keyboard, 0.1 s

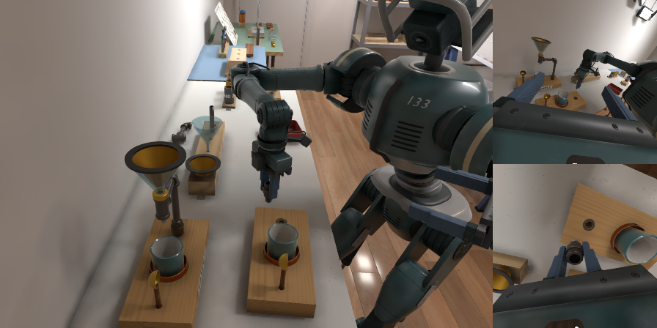R 73 543 749, 1 100 0, 48 0 -88, 29. L 293 324 453, -76 7 64, 64 -6 76, 110. Base. Camera 669, 2 53 85, 100 -3 0

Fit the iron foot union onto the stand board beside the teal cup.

R> d4 f8 s11 q2 x29
